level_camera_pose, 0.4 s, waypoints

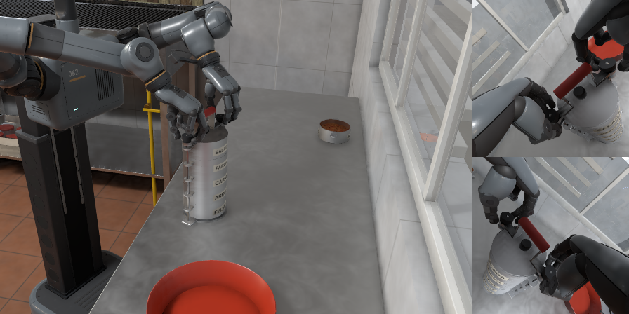R -104 500 1032, -1 100 0, 97 1 -23, 29, tips 17 24 123, 25 68 124, 6 70 125, -13 42 58. L -25 499 1158, -1 100 0, -77 -1 64, 31, tips 18 -23 123, 26 -71 125, 6 -70 124, -13 -41 58. Base. Camera 764, 2 47 88, 100 -3 0
R474625508499600500597501477029t500500500i500500500m500500500r500500500 L494625540499600500423499564031t500500500i500500500m500500500r500500500 B500500500

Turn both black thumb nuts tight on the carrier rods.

R474625508500600500598500520032i500502501r500499508 L494625539500600500400500493032t499500500m500499500r500501508
